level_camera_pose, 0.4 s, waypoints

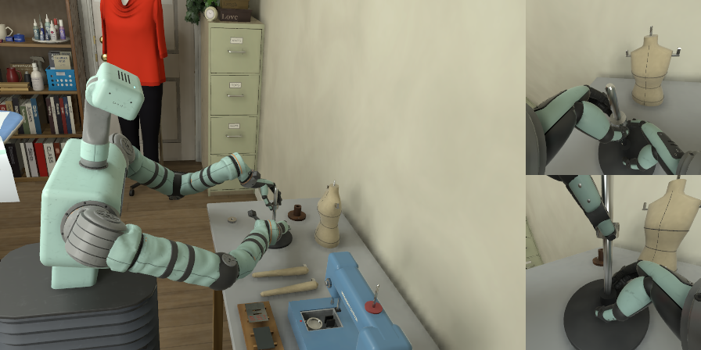R 82 832 1290, -26 70 67, 88 -11 46, 46, tips 13 10 105, 18 69 105, 3 69 105. L 80 729 1295, 43 84 -33, -59 -2 -81, 28, tips 13 -19 104, 18 -60 105, 3 -60 105. Base. Camera 860, 2 43 90, 100 -6 0
R521708572474570567588489546046t500500500i500500500m500500500 L520682574543584467441498419028t500500500i500500500m500500500 B500500500

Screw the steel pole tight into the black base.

R521709572474570566588489546031t495503500m500497500 L520682573554584500500499400028t501500500
